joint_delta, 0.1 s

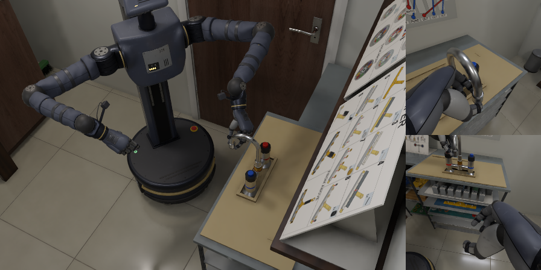R joints 95 80 -90 112 118 -55 7, 459 -251 141, -23 44 -87, 88 47 0, 20, tips 15 22 124, 15 72 125, 6 43 74, -10 41 66, -21 39 59. L joints 108 40 -107 95 68 -45 99, 667 102 167, 17 -55 -82, -95 -30 0, 9, tips 16 -30 124, 15 -64 125, 7 -44 69, -10 -41 61, -21 -40 55. Torso joints 621. Base. Camera 1636 -370 1556, -59 21 -77, 41 91 -7

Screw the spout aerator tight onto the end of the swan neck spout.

R500501500500501500498499t500500500i500499500m500500500r500500500l499500500 L504489499519449453594491t500494498i501505498m500500497r500500497l500500499 B500500500
